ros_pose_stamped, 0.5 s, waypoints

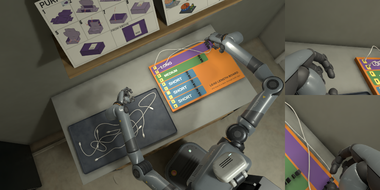R 493 -674 134, 1 1 -100, 98 -19 1, 7, tips 17 30 108, 25 63 109, 6 44 75, -13 41 67. L 693 -87 117, -40 -65 -64, -90 39 17, 9, tips 17 -29 108, 26 -65 109, 6 -44 75, -13 -40 67. Base. Camera 325 154 1508, 22 -19 -96, -78 -62 -5
right_pose: {position: {x: 0.4932, y: -0.6740, z: 0.1342}, orientation: {x: -0.772, y: -0.636, z: -0.008, w: 0.001}}
right_gripper: {position: 0.0070}
right_thumb: {thumb_x: 0.0174, thumb_y: 0.0299, thumb_z: 0.1079}
right_index: {index_x: 0.0254, index_y: 0.0627, index_z: 0.1088}
right_middle: {middle_x: 0.0056, middle_y: 0.0440, middle_z: 0.0751}
right_ring: {ring_x: -0.0132, ring_y: 0.0408, ring_z: 0.0669}
left_pose: {position: {x: 0.6928, y: -0.0875, z: 0.1168}, orientation: {x: 0.527, y: -0.738, z: 0.161, w: 0.390}}
left_gripper: {position: 0.0091}
left_thumb: {thumb_x: 0.0173, thumb_y: -0.0286, thumb_z: 0.1076}
left_index: {index_x: 0.0256, index_y: -0.0647, index_z: 0.1089}
left_middle: {middle_x: 0.0056, middle_y: -0.0437, middle_z: 0.0749}
left_ring: {ring_x: -0.0131, ring_y: -0.0402, ring_z: 0.0667}
base: {forward: 0.0000, left: 0.0000, turn_left: 0.000}

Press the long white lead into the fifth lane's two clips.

right_pose: {position: {x: 0.4619, y: -0.7310, z: 0.1342}, orientation: {x: -0.820, y: -0.572, z: -0.007, w: 0.001}}
right_gripper: {position: 0.0068}
right_thumb: {thumb_x: 0.0175, thumb_y: 0.0290, thumb_z: 0.1074}
right_index: {index_x: 0.0256, index_y: 0.0624, index_z: 0.1091}
right_middle: {middle_x: 0.0056, middle_y: 0.0440, middle_z: 0.0744}
right_ring: {ring_x: -0.0131, ring_y: 0.0408, ring_z: 0.0665}
left_pose: {position: {x: 0.6927, y: -0.0877, z: 0.1162}, orientation: {x: 0.527, y: -0.738, z: 0.161, w: 0.390}}
left_gripper: {position: 0.0095}
left_thumb: {thumb_x: 0.0174, thumb_y: -0.0287, thumb_z: 0.1076}
left_index: {index_x: 0.0259, index_y: -0.0656, index_z: 0.1090}
left_middle: {middle_x: 0.0056, middle_y: -0.0439, middle_z: 0.0749}
left_ring: {ring_x: -0.0132, ring_y: -0.0402, ring_z: 0.0662}
base: {forward: -0.0001, left: 0.0000, turn_left: -0.001}
